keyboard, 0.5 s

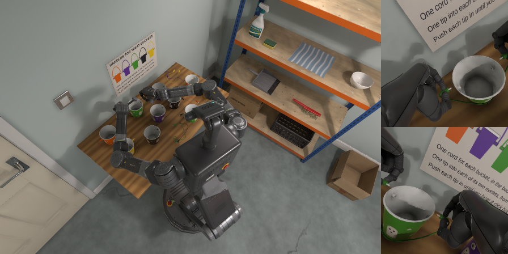R -259 1249 989, -40 91 9, -73 -37 57, 0, tips 18 36 107, 19 54 108, 7 45 63, -10 42 56, -22 42 51. L -367 1252 870, 16 98 15, 68 1 -73, 0, tips 18 -35 106, 19 -54 108, 7 -45 62, -10 -43 56, -22 -42 51. Base. Camera 2143, 6 85 52, 100 -7 0

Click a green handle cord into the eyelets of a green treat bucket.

R> a1 f14 w1 L> f14 w1 q1
